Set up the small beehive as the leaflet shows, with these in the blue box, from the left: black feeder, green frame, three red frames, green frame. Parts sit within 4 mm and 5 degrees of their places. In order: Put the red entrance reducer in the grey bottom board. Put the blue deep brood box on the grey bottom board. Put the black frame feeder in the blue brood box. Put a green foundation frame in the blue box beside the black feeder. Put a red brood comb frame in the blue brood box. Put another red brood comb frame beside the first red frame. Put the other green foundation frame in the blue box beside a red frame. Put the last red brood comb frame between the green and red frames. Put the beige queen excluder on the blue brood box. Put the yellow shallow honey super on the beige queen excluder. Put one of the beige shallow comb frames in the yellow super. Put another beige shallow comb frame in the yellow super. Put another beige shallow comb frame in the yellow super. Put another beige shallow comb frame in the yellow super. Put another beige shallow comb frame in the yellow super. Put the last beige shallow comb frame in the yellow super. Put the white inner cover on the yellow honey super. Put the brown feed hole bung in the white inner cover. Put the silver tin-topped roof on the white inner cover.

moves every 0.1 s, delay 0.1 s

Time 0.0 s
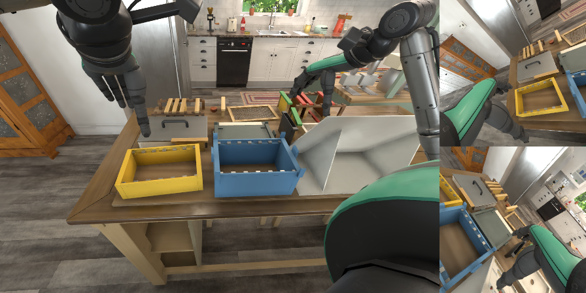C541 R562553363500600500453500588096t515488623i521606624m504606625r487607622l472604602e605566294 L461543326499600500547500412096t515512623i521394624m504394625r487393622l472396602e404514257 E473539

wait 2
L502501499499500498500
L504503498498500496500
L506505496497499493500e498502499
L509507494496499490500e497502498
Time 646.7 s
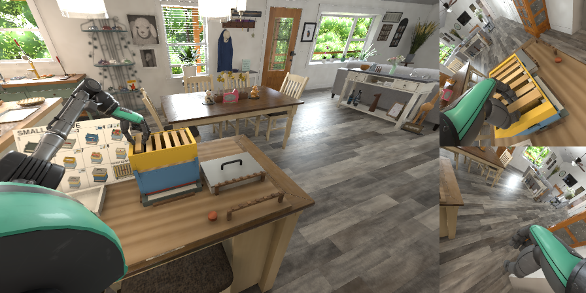C532 R634536255500600500551500586034t515522624i521572625m504572625r487572622l473574609e608527160 L421583395500600497407499463020t515471624i524436626m507436626r490457556l478459551e407556312 E531532

Lt500503500
Lt500504500
hold
hold
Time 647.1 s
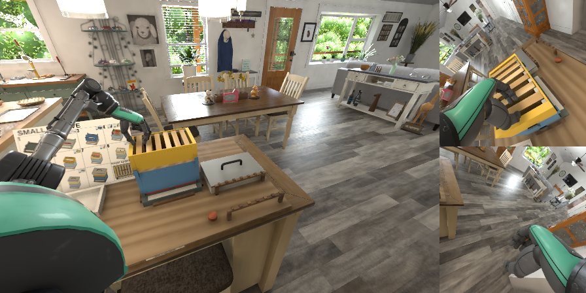C532 R634536255500600500551500586034t515522624i521572625m504572625r487572622l473574609e608527160 L421582395500600497407499463023t515472624i524434626m507434626r490457556l478459551e407556312 E531532

Lt500504501
hold
Lt501504501
Lt501505501
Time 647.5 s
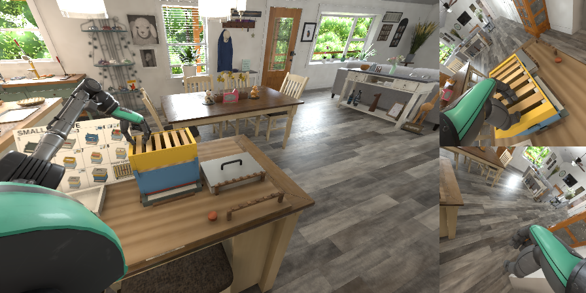C532 R634536255500600500551500586034t515522624i521572625m504572625r487572622l473574609e608527160 L421582395500600497407499463023t515472624i524434626m507434626r490457556l478459551e407556312 E531532

L499499499
L499498499
L499493500
L500484500t500498500i500499500m500499500r500501502l500501502
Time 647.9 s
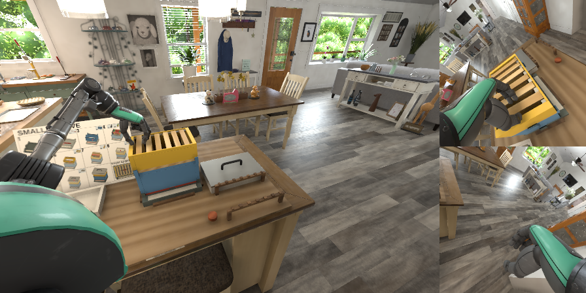C532 R634535255500600500551500586034t515522624i521572625m504572625r487572622l473574609e609527160 L421581395500600496407499463028t515477625i524434626m507434626r490457556l478459551e407556312 E531532

L501479500t500497500r500502506l500502505
L501481500r500501504
L500488500r500503504
L500495500r500502504l501500502
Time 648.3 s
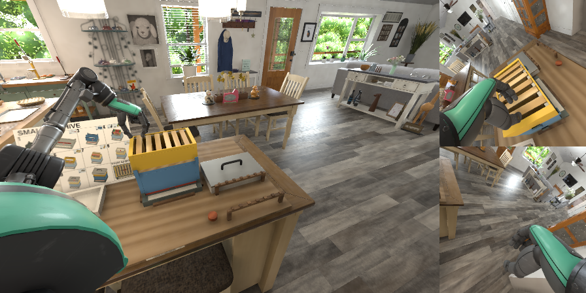C532 R634536255500600500551500586034t515522624i521572625m504572625r487572622l473574609e608527160 L421574395500600497407499463026t516474625i524433626m507433626r490459561l478461555e408553314 E531532

Lt499499500
Ll500500502
Lr500500502l500500502
hold
